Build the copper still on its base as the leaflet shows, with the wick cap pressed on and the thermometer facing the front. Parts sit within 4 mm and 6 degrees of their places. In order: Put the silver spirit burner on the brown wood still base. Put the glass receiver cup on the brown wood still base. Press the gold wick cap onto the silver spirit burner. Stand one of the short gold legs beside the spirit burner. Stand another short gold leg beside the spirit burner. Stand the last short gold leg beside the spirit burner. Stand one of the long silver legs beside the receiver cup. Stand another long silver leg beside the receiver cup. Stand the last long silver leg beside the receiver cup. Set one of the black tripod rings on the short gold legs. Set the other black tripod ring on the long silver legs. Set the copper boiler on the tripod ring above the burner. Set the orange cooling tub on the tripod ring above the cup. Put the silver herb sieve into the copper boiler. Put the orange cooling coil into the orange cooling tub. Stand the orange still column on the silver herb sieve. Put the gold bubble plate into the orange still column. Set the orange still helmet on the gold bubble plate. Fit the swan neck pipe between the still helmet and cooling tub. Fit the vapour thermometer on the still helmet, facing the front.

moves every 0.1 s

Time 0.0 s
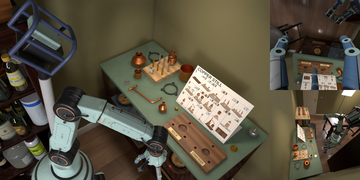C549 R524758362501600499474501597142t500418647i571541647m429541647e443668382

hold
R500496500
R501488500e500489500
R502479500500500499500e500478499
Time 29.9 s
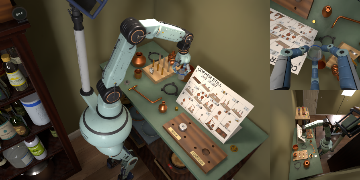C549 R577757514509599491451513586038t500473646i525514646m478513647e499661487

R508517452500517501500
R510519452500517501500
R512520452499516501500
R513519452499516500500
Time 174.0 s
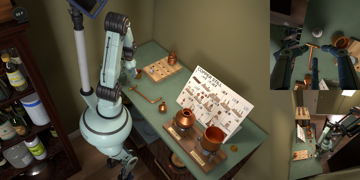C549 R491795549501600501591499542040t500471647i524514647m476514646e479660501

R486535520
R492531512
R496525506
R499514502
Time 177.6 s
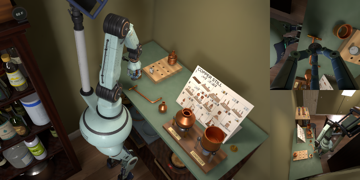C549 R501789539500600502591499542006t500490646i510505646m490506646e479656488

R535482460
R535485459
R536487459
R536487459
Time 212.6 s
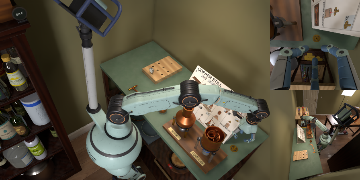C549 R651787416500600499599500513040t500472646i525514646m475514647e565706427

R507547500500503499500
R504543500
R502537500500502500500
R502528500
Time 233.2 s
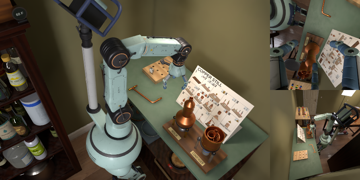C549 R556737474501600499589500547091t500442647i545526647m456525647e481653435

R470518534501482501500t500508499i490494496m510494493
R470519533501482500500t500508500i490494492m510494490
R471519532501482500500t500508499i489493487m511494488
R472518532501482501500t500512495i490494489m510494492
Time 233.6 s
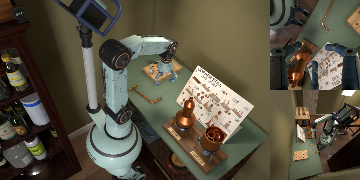C549 R543745488502600499573500568063t500452647i532518639m470517637e482653434

R473519532501482501500t500512492i491495494m505497496
R473521530501482501500t500512489i497498498
R474524529501482501500t500512490i497498499m502499499
R475527528501482501500t500509494m502499500
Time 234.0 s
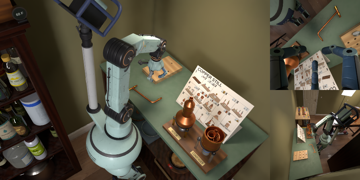C549 R531754501501600499552500586043t500468635i524514633m475514633e486653437

R477530527501482501500t500504500i498499499m502499499
R479533525501482500500t500497503i493496497m506496497
R480537523501482500500t500497501i499500500m501500500
R483540519501482501500t500501498
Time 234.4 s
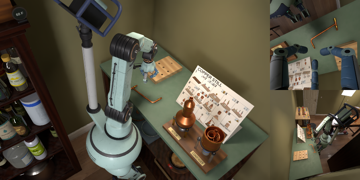C549 R521768512501600499527500596035t500469635i520511631m480512631e491655448

R486543517501481501500t500505497
R488547514501482500500
R490550511501482500500
R494552507501483501500
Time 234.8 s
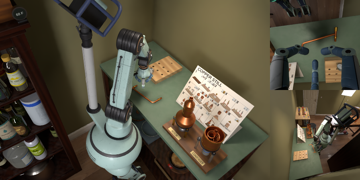C549 R516788519501600500500500600035t500474632i522513632m478513632e497660465

R496552504501484501500
R498547502501486500500
R500541501501488499500
R500532500501491500500
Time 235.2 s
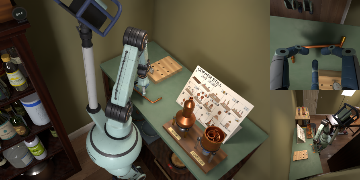C549 R514809520501600500478500598035t500474632i522513632m478513632e502669482

R500523499501494500500
R500513499
R500504499500499500500
R500500500
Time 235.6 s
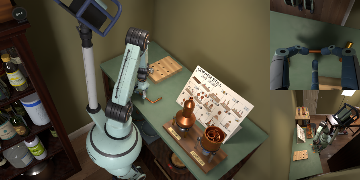C549 R514815520500600501473499596035t500474632i522513632m478513632e504673486

hold
hold
hold
R500511500
R500521501
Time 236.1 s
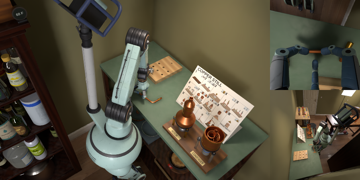C549 R514817520500600501473499596035t500474632i522513632m478513632e505674488

R500521501
R500515501
R500508500
hold
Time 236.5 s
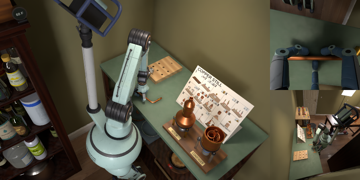C549 R514824520500600501473499596035t500474632i522513632m478513632e507679493

Rm499500501
hold
Rt500505501i497498501m503497501
hold
Rt500504500i496498500m504497500
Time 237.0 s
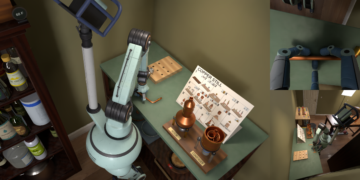C549 R514824520500600501473499596028t500479633i520512633m480511633e507678493

Rt500503500i496497500m504498500
R501501500t500503500i496497500m504498500
Ri496497500m504498500
Rt500503500i496498500m504498500
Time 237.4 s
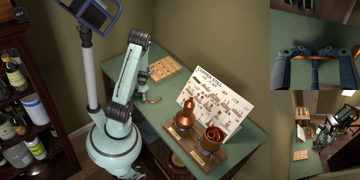C549 R515824520500600501473499596021t500481632i516509632m484509632e507679493

Rt500503500i496498500m504498500
Rt500504500i496498500m499500500
Rt500499500i496498500
Ri495498500
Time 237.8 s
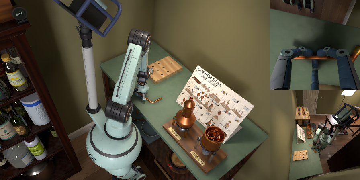C549 R514824520500600501473499596016t500484632i512507632m484509632e507678493

Ri496498500
Ri496498500
Ri495498500
hold
Ri495498500
Rt500502499i497499498m503499499
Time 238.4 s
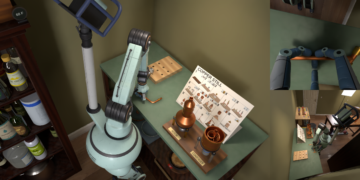C549 R514824520500600501473499596015t500482632i508504633m482509633e507678493

Rt500505497i494497495m508497496
Rt500508496i490495492m512494493
Rt500507496i489495491m512494492
Rm511495493
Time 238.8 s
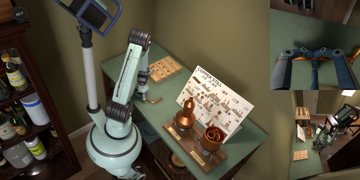C549 R515824520500600501473499596007t500488629i506500630m484508631e507679493

Rt500505498i490498493m512494493
R499499500i490498494
R498494501497500497500
R497488502493500493500
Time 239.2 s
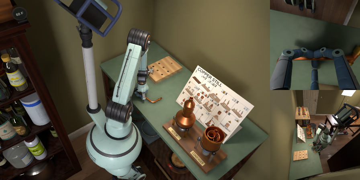C549 R514822520503600498473503596007t500489629i506500630m484508632e506678493

R497485503490500490500
R497485503488500488500
R497485504487500487500
R497485504487500487500
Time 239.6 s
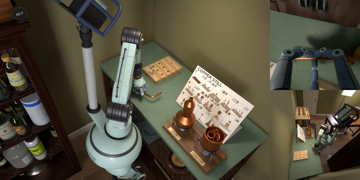C549 R513816521518597483475522594007t500489630i506500630m484508632e497677495

R497488503487500487500
R497491502487500487500
R498495502487500487500
R499499501487500487500
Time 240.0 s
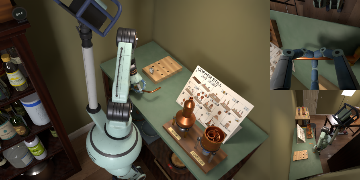C549 R513812521538585463482546587007t500489630i506500630m485508632e490682501

R500501500488500487500
R499501500488500487500
R499500500487499487500
R499500500487500487500m512493492
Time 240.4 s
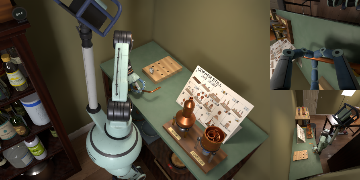C549 R513812521553567449493564577007t500489630i506500630m485508632e485692510

R500501500487500487500
R500501501487500487500
R500501501487500487500
R500501500488500487500
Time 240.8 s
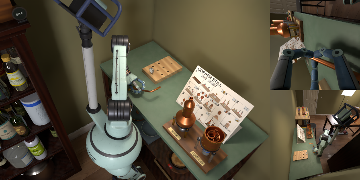C549 R513811521564545438507577563006t500489630i506500630m485508632e480705518

R499501499487500487500
R499501500488499488500m512493492
R500500500493499493500
R501498499497500497500
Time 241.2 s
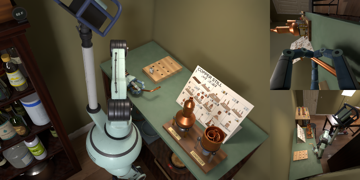C549 R513811521569528433518583553006t500489630i506500630m486508631e477716523

R501495499
R500492500500500500500
R500488500
R500487500
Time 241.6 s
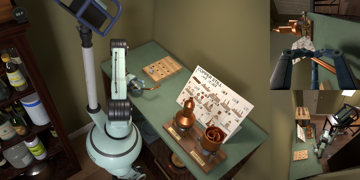C549 R513807521569527433518583553006t500489630i506500630m486508631e477714522

R500492500
Rm510492493
hold
hold
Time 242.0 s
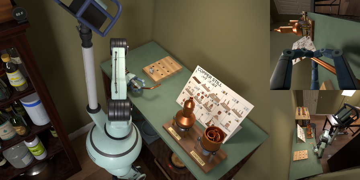C549 R513806521569527433518583552006t500489630i506500630m486508631e477712521

R506491498499502501500
R514481496498505503500
R523474491497509505500
R530471486496513506500
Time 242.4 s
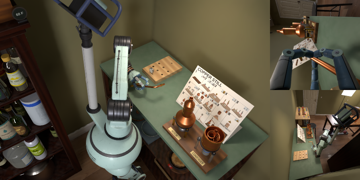C549 R521797517561528426518586548006t500489630i506500630m486508631e483707519

R534470481496514506500
R535471476495515507500
R534472473495515508500
R533473471495515508500
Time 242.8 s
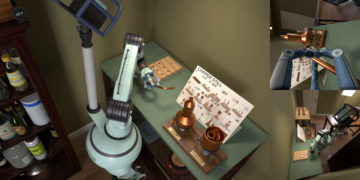C549 R535784506539528412518591537006t500489630i506500630m486508631e500697512

R532473469496514509500
R532473469496513510500
R533472470496511512500
R533471472497509513500
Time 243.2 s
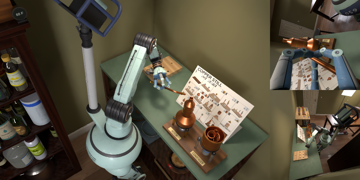C549 R547774494520528406510595530006t500489630i506500630m486508631e514690501

R534469475498506514500
R534468478498503514500
R535467480498501515500
R535466480498499516500
